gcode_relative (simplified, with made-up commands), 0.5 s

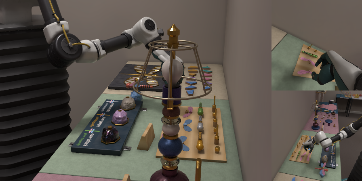R 388 -467 115, 1 1 -100, 48 -88 0, 10, tips 15 29 123, 16 65 124, 6 43 73, -10 40 65, -22 39 59. Base. Camera -507 -1513 526, 55 78 -30, 82 -57 0

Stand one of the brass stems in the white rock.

G91 G1 X68.5 Y-55.9 Z-4.5 A-0.2 B0.3 C0.9 S14.1
M100 (thumb) -0.9 -6.6 2.2
M100 (index) -1.0 6.4 2.3
M100 (middle) 0.1 -0.4 1.4
M100 (little) 0.6 -0.5 1.0
